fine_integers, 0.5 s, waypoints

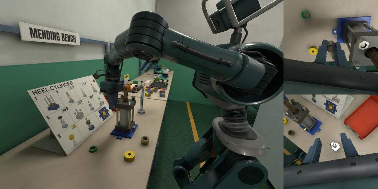R 459 -233 316, 45 45 -77, 71 -70 0, 46. L 516 127 183, 0 1 -100, -29 -96 -1, 17. Base. Camera 255 674 430, 22 -93 -30, -97 -24 5
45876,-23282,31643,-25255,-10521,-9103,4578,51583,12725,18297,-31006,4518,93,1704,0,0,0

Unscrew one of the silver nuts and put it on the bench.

45876,-23281,31637,-25255,-10522,-9100,4578,54811,16114,10793,-28349,13321,64,4,-8,4,0
